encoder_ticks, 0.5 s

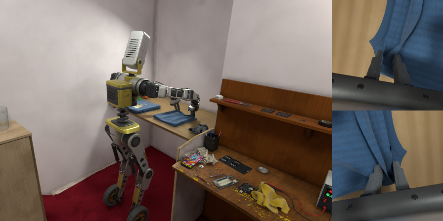R joints 80 19 -101 45 99 -52 -68, 649 -144 870, 29 23 -93, 96 0 30, 22. L joints 72 5 -79 37 74 -58 -61, 653 46 870, 32 -23 -92, -94 -1 -33, 22. Torso joints 444. Base. Camera -813 -1168 1492, 69 65 -32, 70 -71 6
2959,2262,902,2563,3171,1453,1278,22,2870,2102,1148,2468,2888,1386,1358,22,444,0,0,2048

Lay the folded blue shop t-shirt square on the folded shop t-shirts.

2945,2241,905,2522,3126,1534,1266,22,2864,2077,1141,2412,2840,1481,1346,22,444,0,0,2048
